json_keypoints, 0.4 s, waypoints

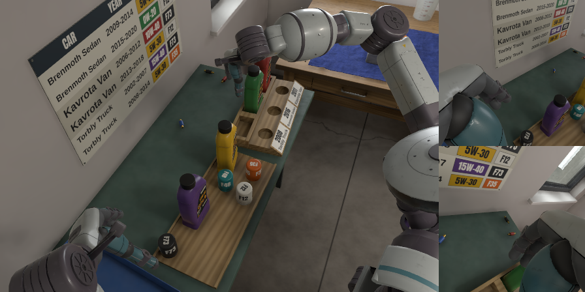R 802 -174 340, 1 -1 -100, 75 -66 2, 72, tips 22 12 153, 30 104 154, 5 104 154. L 618 476 467, -19 -48 -86, -97 24 8, 119, tips 21 14 152, 30 -130 154, 6 -130 154. Camera 250 640 1132, 41 -52 -75, -82 -58 -4
{"right": {"points": [800.4, -172.7, 459.5, 767.1, -143.8, 338.8, 836.0, -204.7, 340.3], "thumb": [21.5, 11.9, 153.1], "index": [29.7, 104.4, 154.4], "middle": [5.4, 104.2, 154.2]}, "left": {"points": [641.2, 533.8, 569.8, 550.9, 492.8, 472.9, 685.4, 459.9, 461.1], "thumb": [21.4, 13.5, 151.9], "index": [29.9, -129.6, 153.6], "middle": [5.8, -130.1, 154.5]}}

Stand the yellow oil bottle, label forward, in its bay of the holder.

{"right": {"points": [780.3, -87.0, 429.3, 737.2, -70.2, 309.3, 823.6, -103.1, 309.3], "thumb": [21.6, 12.1, 153.1], "index": [29.7, 104.6, 154.4], "middle": [5.4, 104.3, 154.2]}, "left": {"points": [641.0, 534.0, 570.0, 550.7, 492.9, 473.0, 685.3, 460.1, 461.3]}}
